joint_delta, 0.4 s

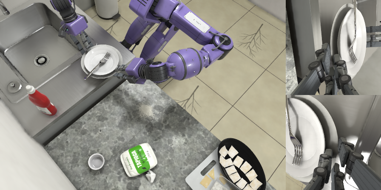R joints 155 48 -110 114 -52 42 65, 454 146 152, -8 39 -92, 20 -89 -40, 6. L joints -19 69 57 122 131 -69 29, 394 333 145, 32 -74 -59, 24 -54 81, 2. Torso joints 334. Camera 660 854 1044, -28 -35 -90, -81 59 3

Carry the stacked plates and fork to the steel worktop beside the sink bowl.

R500511468522484473505494 L508517456514490536486498
